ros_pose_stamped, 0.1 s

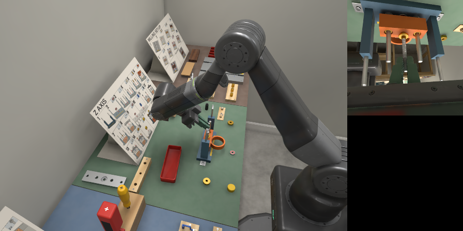R 450 -207 134, -69 -18 -70, 25 -97 0, 7. Base. Camera 382 483 811, 21 -71 -67, -96 -27 -2
pose: {position: {x: 0.4497, y: -0.2069, z: 0.1342}, orientation: {x: 0.914, y: 0.118, z: -0.384, w: 0.048}}
gripper: {position: 0.0068}
base: {forward: 0.0000, left: 0.0000, turn_left: 0.000}

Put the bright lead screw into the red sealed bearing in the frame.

pose: {position: {x: 0.4499, y: -0.2069, z: 0.1300}, orientation: {x: 0.915, y: 0.118, z: -0.383, w: 0.048}}
gripper: {position: 0.0005}
base: {forward: 0.0001, left: 0.0003, turn_left: 0.000}
